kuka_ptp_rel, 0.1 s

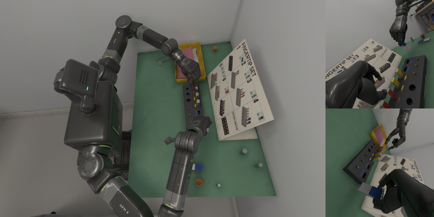R joints 99 48 -80 116 79 -55 -18, 509 -89 121, 48 -4 -88, 16 99 4, 13, tips 15 27 124, 15 65 125, 7 45 63, -10 43 56, -22 42 51. L joints 120 70 -112 116 112 -24 -18, 505 177 129, 27 -34 -90, -56 70 -44, 14, tips 15 -26 124, 15 -68 126, 6 -43 74, -10 -40 66, -21 -39 60. Torso joints 202. Base. Camera 394 -324 846, -9 46 -89, 99 -9 -14

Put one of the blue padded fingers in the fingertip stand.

R: PTP_REL {A1 -0.43, A2 -0.80, A3 -0.39, A4 1.91, A5 -5.29, A6 0.03, A7 2.54}
R: GRIP(0.0)
R: SET_thumb({thumb_x -1.0, thumb_y 0.4, thumb_z -0.3})
L: GRIP(14.6)
